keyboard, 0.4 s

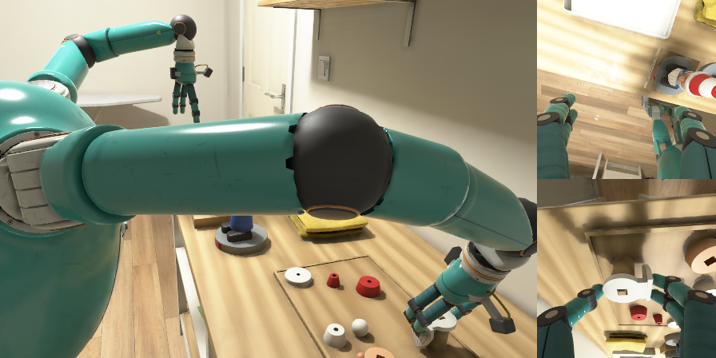R 292 432 519, -7 92 38, -95 5 -31, 59, tips 0 -38 145, 12 38 147, -12 38 147. L -232 237 1146, 0 100 0, 52 0 -86, 126, tips 0 75 145, 12 -74 147, -12 -74 147. Base. Camera 499, 1 35 93, 100 -3 0

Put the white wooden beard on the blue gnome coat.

R> a1 r29 w1 x16 thumb 0 3 -1 index 0 -2 0 middle 0 -2 -1
